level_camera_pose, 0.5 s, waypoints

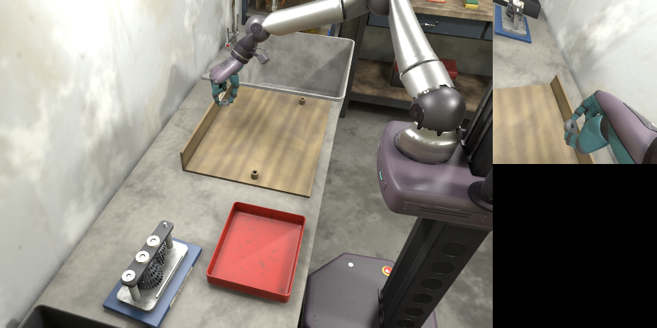R -58 674 1018, 0 100 0, -92 0 -39, 12, tips 16 28 124, 16 66 126, 6 45 63, -10 42 56, -22 42 51. Base. Camera 1697, 1 68 73, 100 -1 0
R485669504500600500408500461012t500500500i500500500m500500500r500500500l500500500 B500500500

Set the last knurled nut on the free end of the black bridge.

R471662455500600500418500442000t501512497i501489497r500500501
